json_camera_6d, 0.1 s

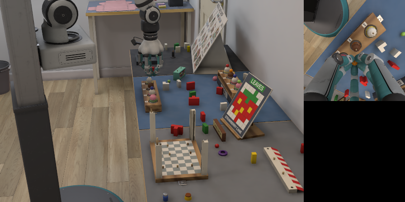R -1 -125 1787, 3 91 41, 100 1 -9, 12, tips 0 -13 147, 13 -4 147, 8 12 147, -8 12 147, -13 -4 147. Base. Camera 756, -3 -91 -42
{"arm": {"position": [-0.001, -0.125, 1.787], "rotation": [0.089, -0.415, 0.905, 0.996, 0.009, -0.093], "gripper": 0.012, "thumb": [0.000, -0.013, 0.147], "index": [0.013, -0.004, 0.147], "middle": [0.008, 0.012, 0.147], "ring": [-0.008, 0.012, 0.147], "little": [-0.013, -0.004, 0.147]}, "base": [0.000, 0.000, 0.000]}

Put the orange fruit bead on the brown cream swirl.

{"arm": {"position": [-0.009, -0.127, 1.799], "rotation": [0.089, -0.423, 0.902, 0.996, 0.014, -0.091], "gripper": 0.000, "thumb": [0.000, -0.011, 0.146], "index": [0.010, -0.003, 0.146], "middle": [0.006, 0.009, 0.146], "ring": [-0.006, 0.009, 0.146], "little": [-0.009, -0.003, 0.145]}, "base": [0.000, 0.000, 0.000]}
